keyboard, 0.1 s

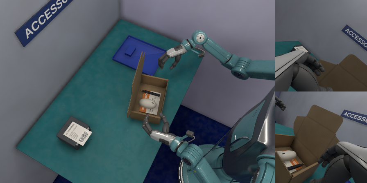R 189 961 698, -29 91 -30, -93 -35 -16, 44, tips 15 18 125, 21 76 125, 4 76 125. L 102 886 375, -17 17 97, 98 -8 18, 43, tips 15 -18 124, 21 -76 125, 4 -76 125. Base. Camera 1902, 3 87 49, 100 -3 0

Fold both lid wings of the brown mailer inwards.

R> a6 r2 w7 k3 e3 x1 L> a7 f1 s1 k2
